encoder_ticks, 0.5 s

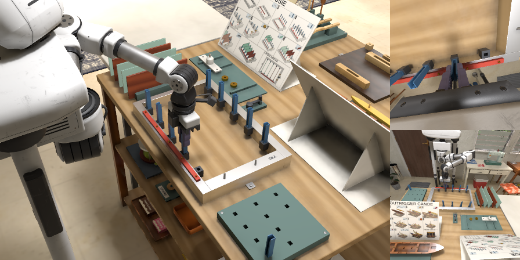R joints -80 106 91 138 80 78 -57, 557 57 95, -1 0 -100, -1 -100 0, 13. Torso joints 609. Base. Camera 87 -824 992, 38 66 -65, 86 -50 0
1142,3251,3080,3617,2953,2937,1403,13,609,0,0,2048

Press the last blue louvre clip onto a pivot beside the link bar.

1141,3254,3074,3616,2947,2939,1405,25,609,0,0,2048
